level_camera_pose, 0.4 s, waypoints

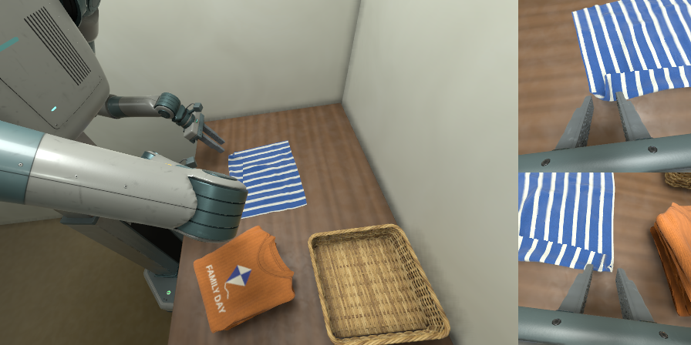R -224 671 398, 48 88 2, 6 -1 -100, 39. L -246 674 682, 50 86 3, 7 0 -100, 39. Base. Camera 764, -10 79 61, 99 12 0
R444668350548588502506499400039 L439669420550586503507500400039 B500500500

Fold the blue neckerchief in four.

R453671350537593510545492411039 L446672422539592511546491412039
